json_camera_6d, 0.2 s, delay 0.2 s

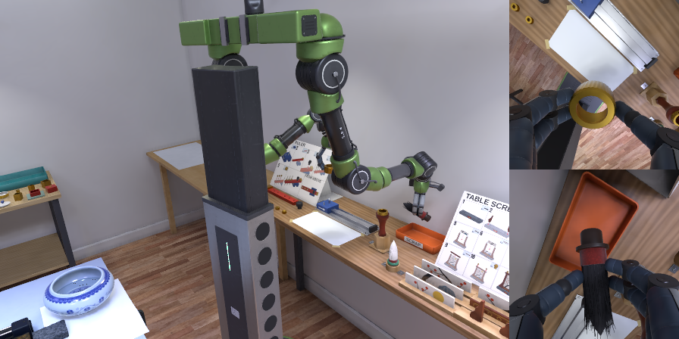R 668 164 1693, 3 93 36, -42 34 -84, 25, tips 0 -20 145, 12 20 146, -12 22 147. L 326 -12 1778, 1 93 37, 93 13 -34, 43, tips 0 30 145, 12 -31 146, -12 -30 146. Base. Camera 1735, -9 -94 -34
{"right": {"position": [0.668, 0.164, 1.693], "rotation": [0.908, 0.128, -0.400, -0.419, 0.339, -0.842], "gripper": 0.025, "thumb": [0.000, -0.020, 0.145], "index": [0.012, 0.020, 0.146], "middle": [-0.012, 0.022, 0.147]}, "left": {"position": [0.326, -0.012, 1.778], "rotation": [0.365, -0.345, 0.865, 0.931, 0.127, -0.342], "gripper": 0.043, "thumb": [0.000, 0.030, 0.145], "index": [0.012, -0.031, 0.146], "middle": [-0.012, -0.030, 0.146]}, "base": [0.000, 0.000, 0.000]}

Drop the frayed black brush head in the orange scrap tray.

{"right": {"position": [0.688, 0.188, 1.706], "rotation": [0.889, -0.041, -0.457, -0.418, 0.338, -0.843], "gripper": 0.010, "thumb": [0.000, -0.005, 0.140], "index": [0.012, 0.010, 0.142], "middle": [-0.012, 0.008, 0.142]}, "left": {"position": [0.325, -0.013, 1.777], "rotation": [0.365, -0.345, 0.865, 0.931, 0.127, -0.342], "gripper": 0.028, "thumb": [0.000, 0.010, 0.139], "index": [0.012, -0.014, 0.142], "middle": [-0.012, -0.012, 0.141]}, "base": [0.000, 0.000, 0.000]}
